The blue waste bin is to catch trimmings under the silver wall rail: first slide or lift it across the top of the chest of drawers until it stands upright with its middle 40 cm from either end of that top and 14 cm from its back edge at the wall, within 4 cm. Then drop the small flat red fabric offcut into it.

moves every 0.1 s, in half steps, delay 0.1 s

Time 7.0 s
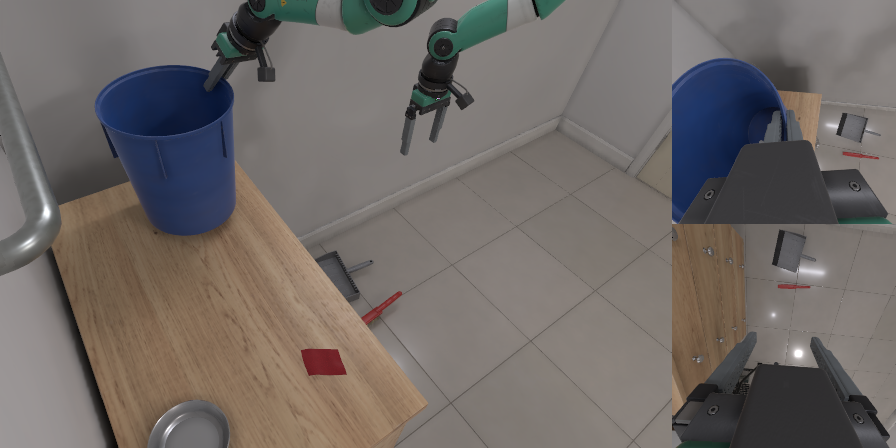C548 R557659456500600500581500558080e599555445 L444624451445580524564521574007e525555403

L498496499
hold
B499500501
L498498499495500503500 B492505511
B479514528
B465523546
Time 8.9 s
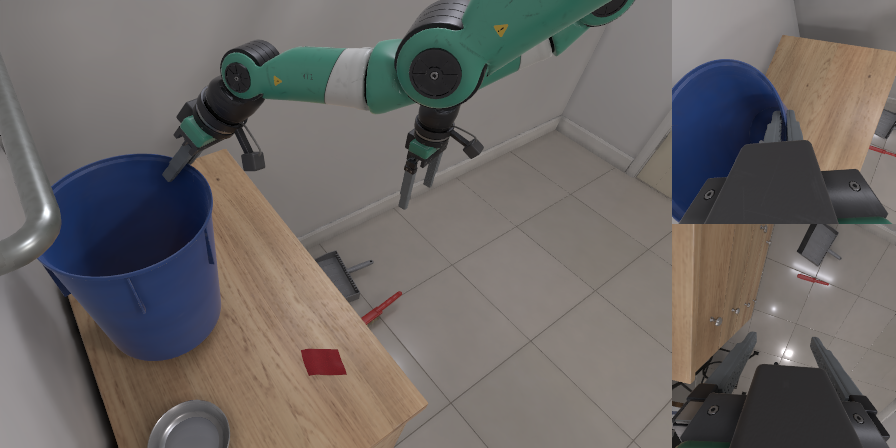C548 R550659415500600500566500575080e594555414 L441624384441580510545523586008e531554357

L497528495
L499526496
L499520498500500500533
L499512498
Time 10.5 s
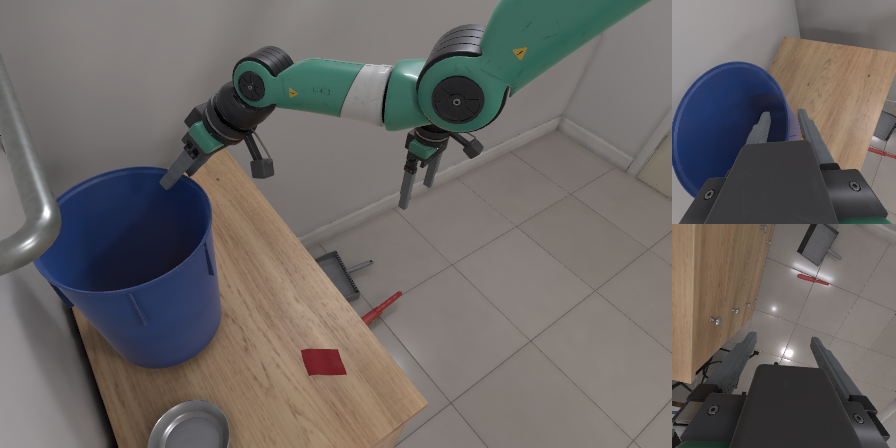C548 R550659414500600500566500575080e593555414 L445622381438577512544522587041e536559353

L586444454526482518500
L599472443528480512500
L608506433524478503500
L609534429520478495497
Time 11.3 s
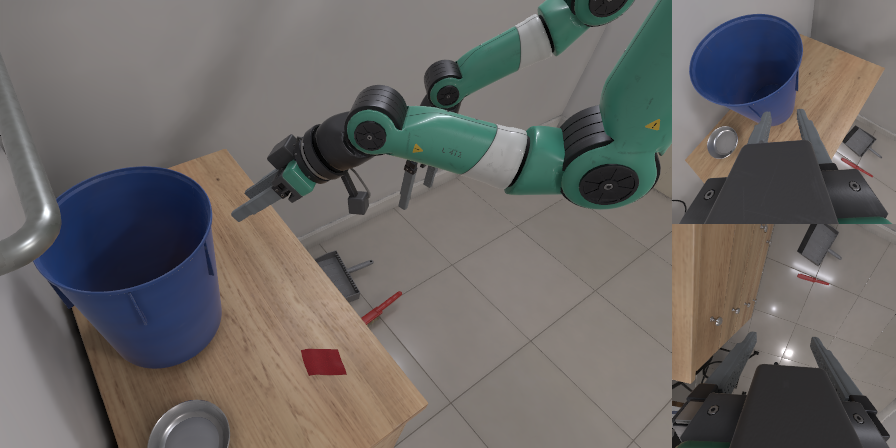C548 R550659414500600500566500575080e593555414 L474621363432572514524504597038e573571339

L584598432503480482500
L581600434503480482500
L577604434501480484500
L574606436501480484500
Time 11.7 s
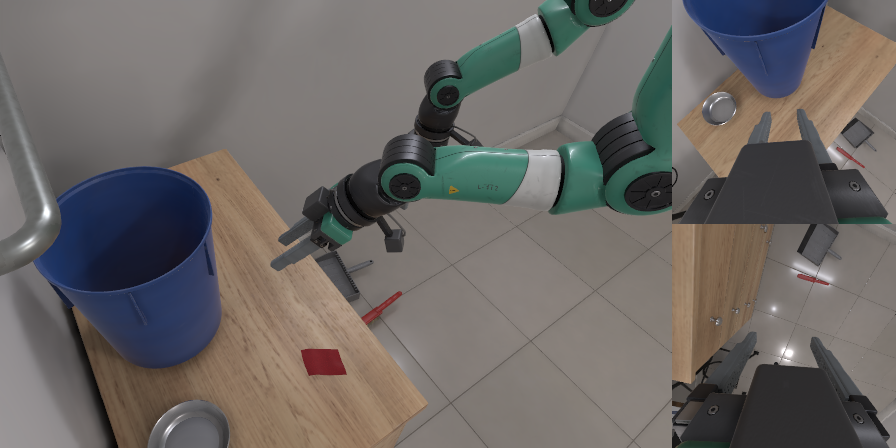C548 R550659414500600500566500575080e593555414 L487636353438578508514500599038e582571337

L570608435498480485500
L566608436498482487500
L561600440497482489500
L550588450498484491500
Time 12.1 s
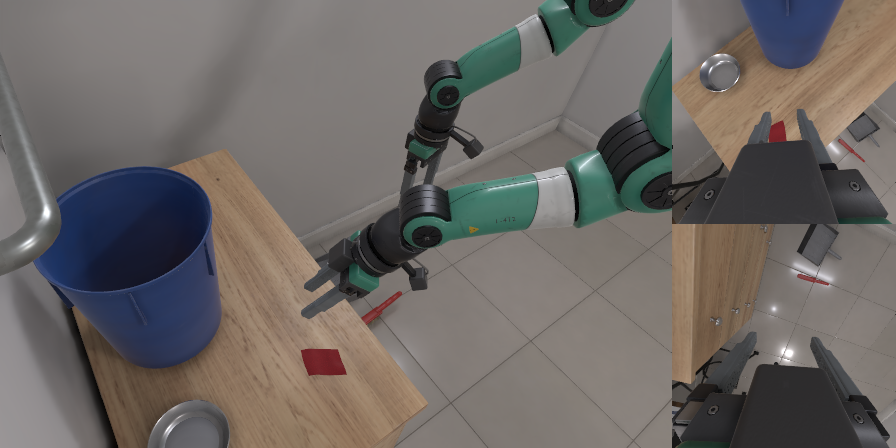C548 R550659414500600500566500575080e594555414 L498653343444583502503500600038e585570338

L538566461500488494500
L525546472499492496500
L515528483
L507514491499498498500
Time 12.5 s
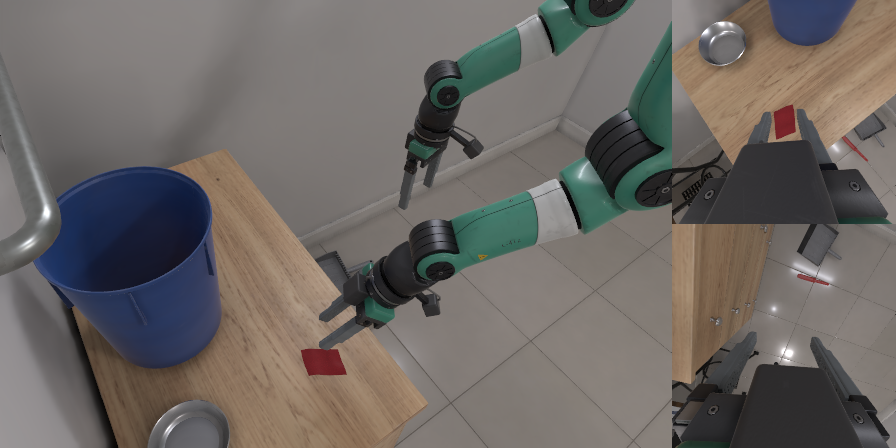C548 R550659414500600500566500575080e594555414 L504664337447585498497500600038e583571339

hold
hold
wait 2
R500506500e500506500 L500506500e500506500
R500520500e500522500 L500520500e500522500
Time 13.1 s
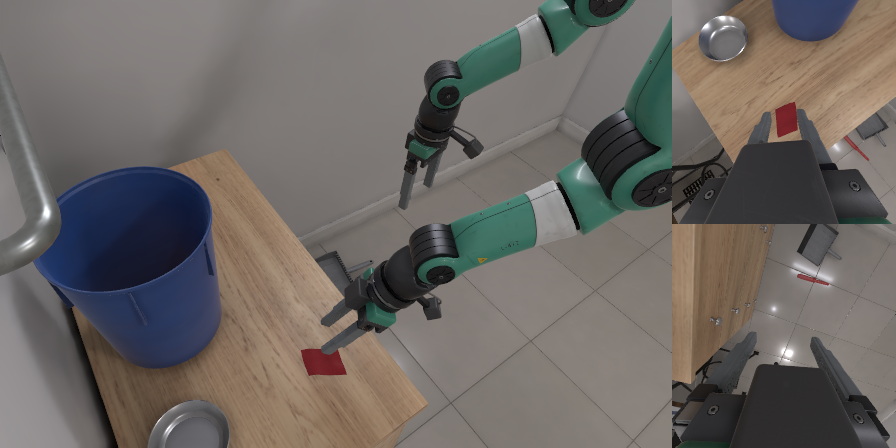C548 R550659414500600500566500575080e594555414 L505665336447585498496500600038e582571339

R500540500e490530499 L500540500e498538499
R500558500e473528501 L500556500e496552501
R498566499e473536501 L500564500e494558500
R500564500e487552501 L500562500e500562500
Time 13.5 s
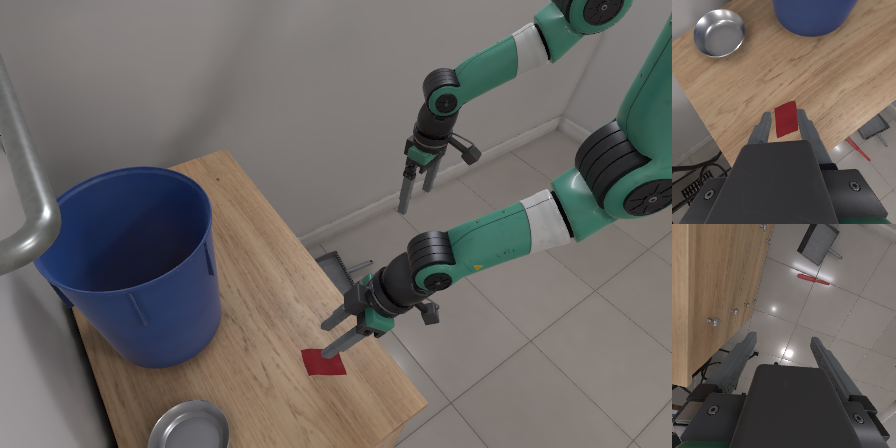C548 R550664414500600500566500575080e592558414 L505670336448585498496500600038e582575339

R500552500e523576500 L500552500e506556500
R500532500e527560499
hold
L500504500
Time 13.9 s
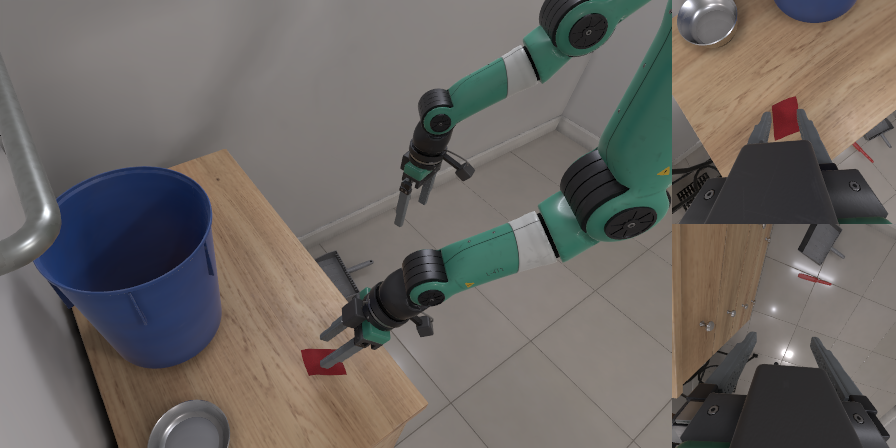C548 R550673414500600500566500575080e593568414 L505679336447585498496500600038e582584339

hold
hold
hold
L500504500500500500493
L500518500
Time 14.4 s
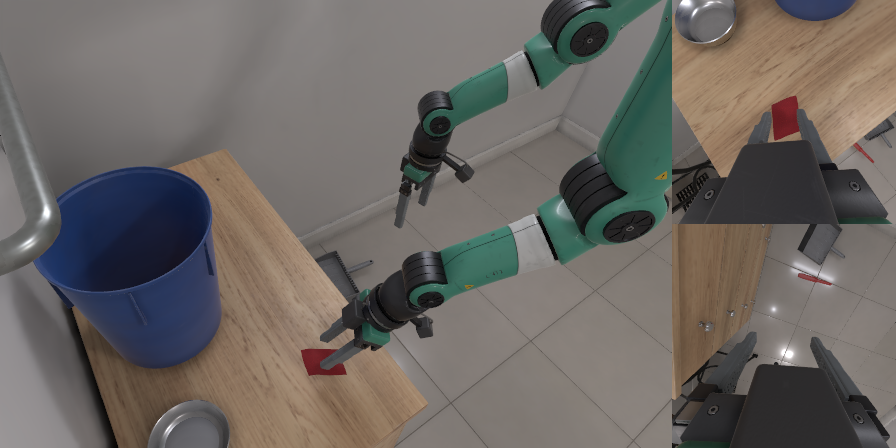C548 R550673414500600500566500575080e594569414 L505679336447585498496500600038e582585339

L498534499
L498544501501500502500
L498548501
L500536500
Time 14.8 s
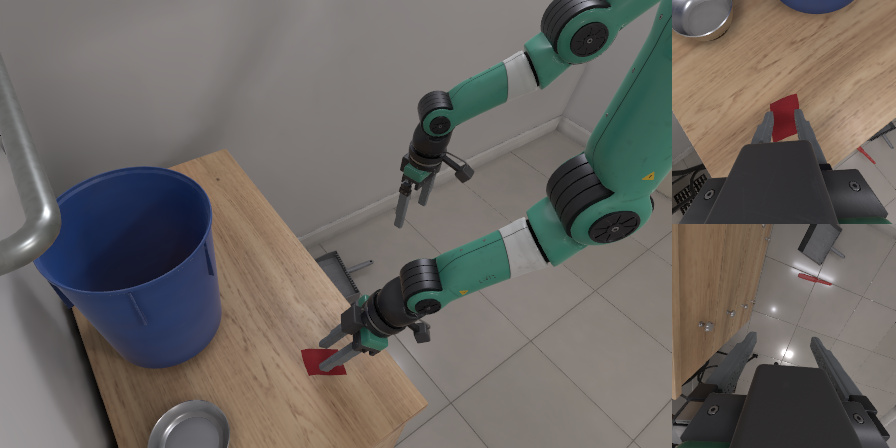C548 R550673414500600500566500575080e594569414 L505684336447585498496500600031e578585339

L500524500
L500512500
L500508500501500498470
hold
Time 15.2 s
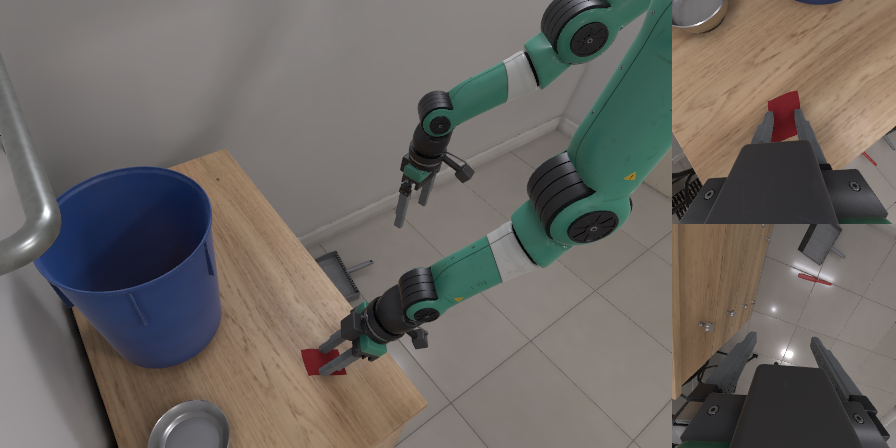C548 R550673414500600500566500575080e594569414 L505688336446584498496500600031e572585339

hold
hold
hold
hold
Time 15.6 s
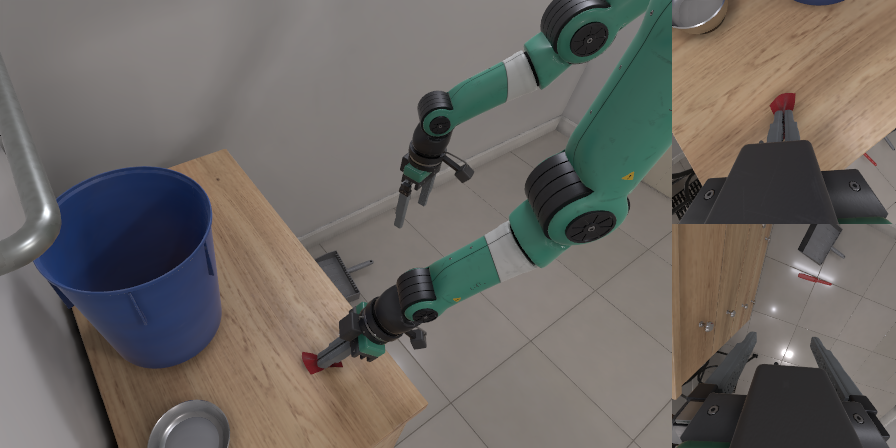C548 R550673414500600500566500575080e594569414 L504688336447585498496500600002e572585339

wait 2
R500496500 L504500501e496496499
R500482500e500482500 L504486501e496482499
R500464500e502466501 L504468501e498464499
R502446501e506454500 L500448500e504450501
R502440501e506446500 L500440500e502442501
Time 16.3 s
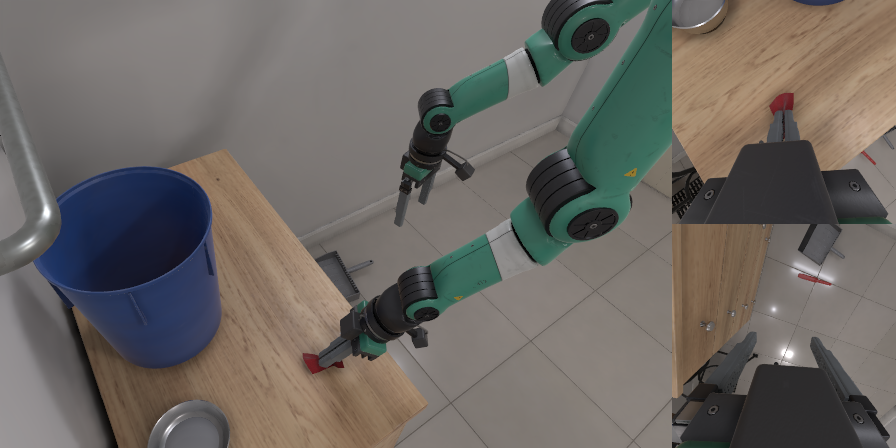C548 R550671414500600500566500575080e593567414 L505686336447585498496500600002e571583339

R502444501e498442499 L500446500e496442501
R502462501e496454501 L500462500e494458500
R500480500
hold
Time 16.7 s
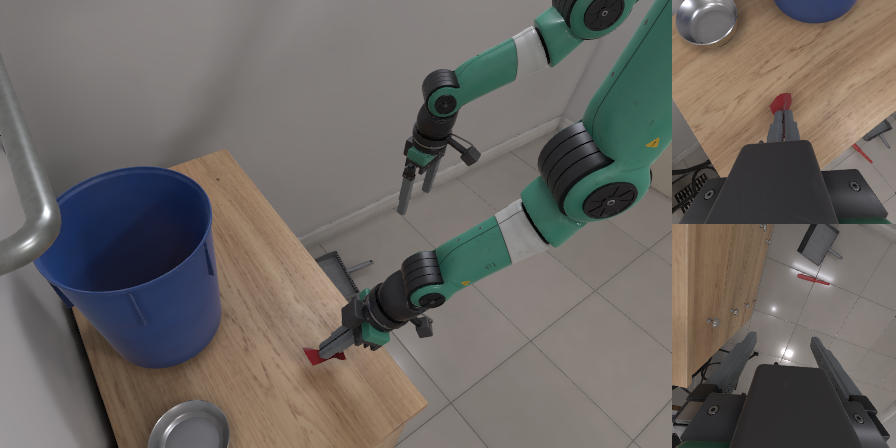C548 R550663414500600500566500575080e594559414 L505678336447585498496499600002e571574339

hold
hold
hold
L496486501499500502500
L489468501
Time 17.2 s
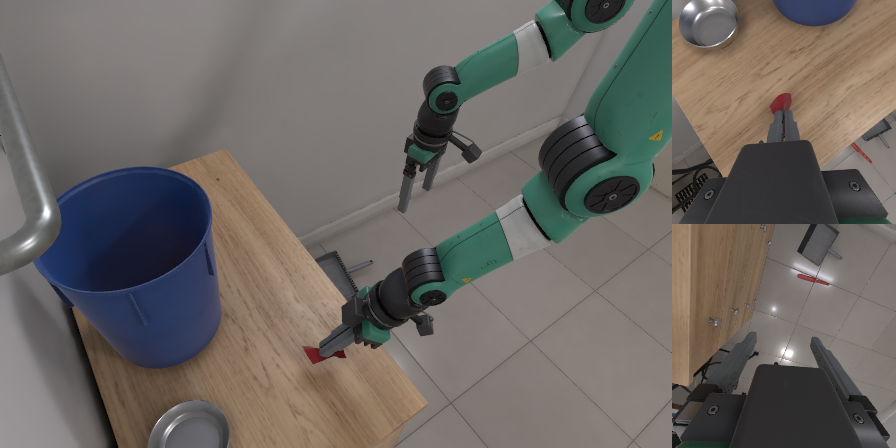C548 R550662414500600500566500575080e593557414 L505677336447585498496499600002e571573339

L476432504501502504500
L463400506500504506500
L450376507501504511500
L443366509502506513500
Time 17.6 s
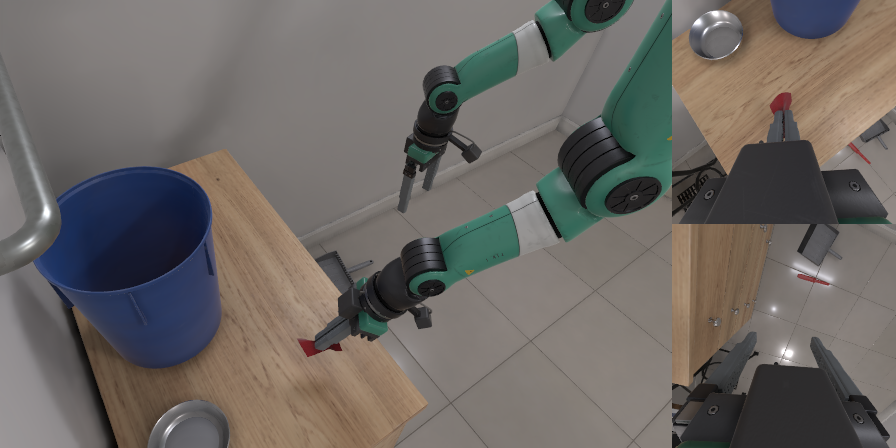C548 R550662414500600500566500575080e593557414 L502669336446584499497499600002e578573339

L439364510502506515500
L434366512502506515500
L427368515501506517500
L421372515501506517500
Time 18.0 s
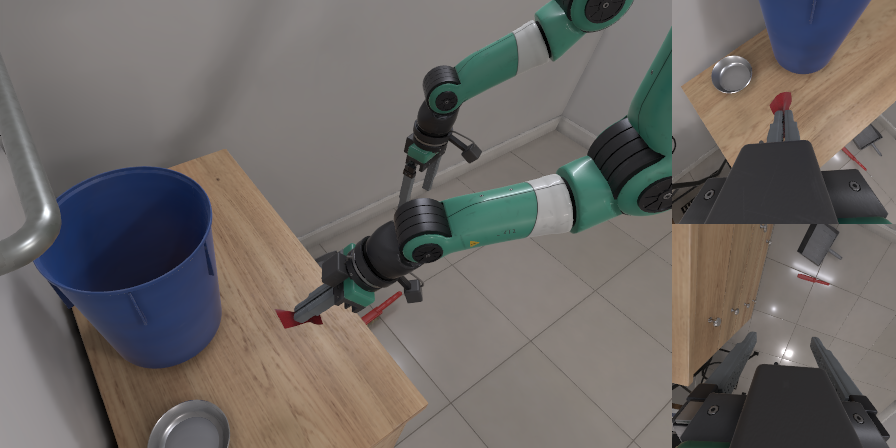C548 R550662414500600500566500575080e593557414 L493648338440580501500499600002e585573339

L414376517503506519500
L409382520503506519500
L402390524501506519500
L395398526501506519500
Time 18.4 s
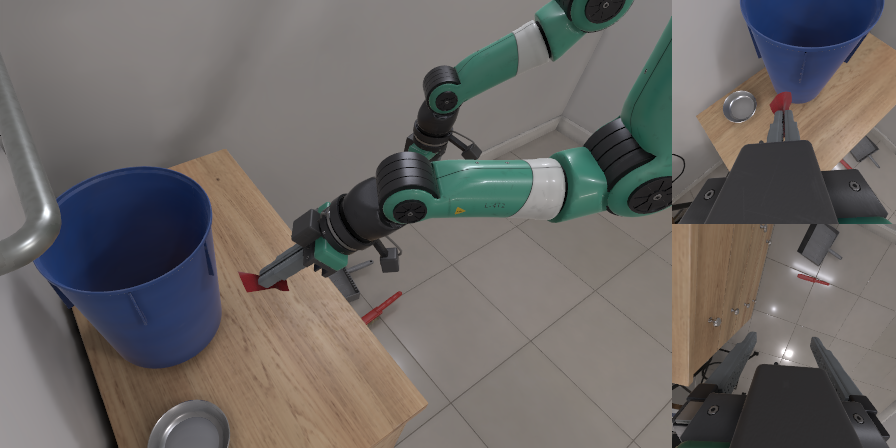C548 R550662414500600500566500575080e593557414 L480629340433574503503498600002e581573339

L386412530499506518500
L378426534500506515500
L372448541498506508500
L369470544498506499500
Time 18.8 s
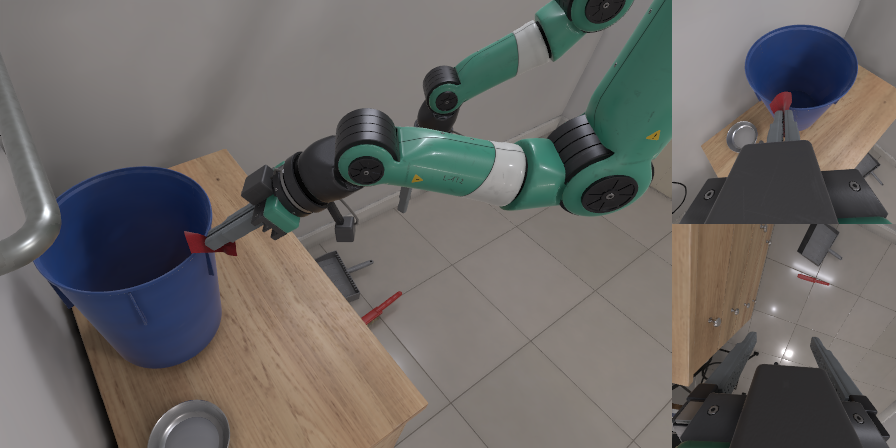C548 R550662414500600500566500575080e593557414 L463614344426567506506499600002e569573339

L372500547495506488500
L381526547494506477500
L403540543494506471500
L430542534496504470500
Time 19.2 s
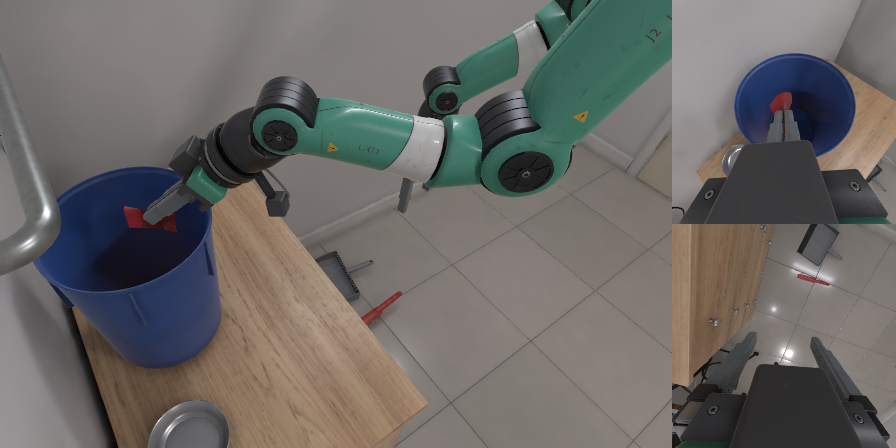C548 R550662414500600500566500575080e593557414 L443612351429570507509500600002e547568341

L458534523497504474500
L477526514499502481540
L490516507499502489540
L495510503499500496540
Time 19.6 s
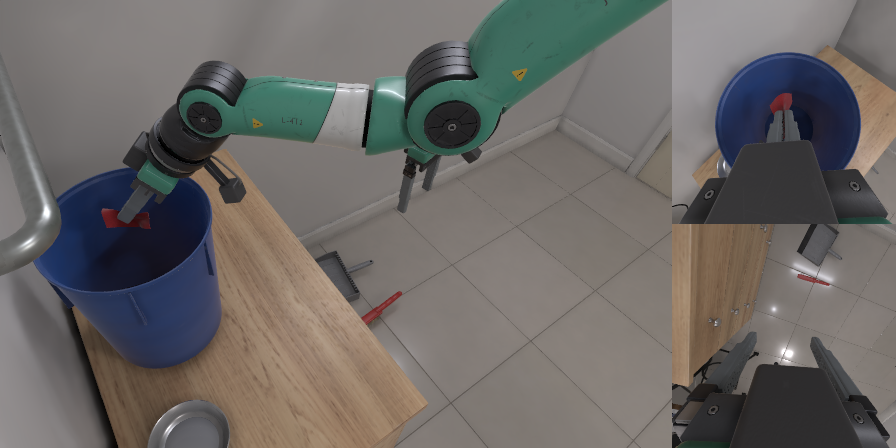C548 R550662414500600500566500575080e593557414 L433618355440579507512500599002e530559344

L500506500501500498537
L500502500500500500500
hold
hold
